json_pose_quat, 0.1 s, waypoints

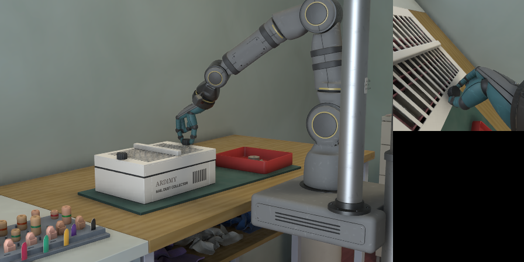R 466 74 122, -2 0 -100, 100 -2 -2, 11, tips 12 23 104, 12 56 105, 5 37 53. Base. Camera -518 1225 385, 63 -76 -15, -77 -63 -1
{"arm": {"position": [0.466, 0.074, 0.122], "rotation": [0.008, -0.715, -0.699, 0.005], "gripper": 0.011, "thumb": [0.012, 0.023, 0.104], "index": [0.012, 0.056, 0.105], "middle": [0.005, 0.037, 0.053]}, "base": [0.000, 0.000, 0.000]}

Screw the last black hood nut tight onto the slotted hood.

{"arm": {"position": [0.467, 0.074, 0.126], "rotation": [-0.001, -0.815, -0.579, 0.001], "gripper": 0.000, "thumb": [0.015, 0.035, 0.101], "index": [0.015, 0.042, 0.101], "middle": [0.005, 0.038, 0.053]}}
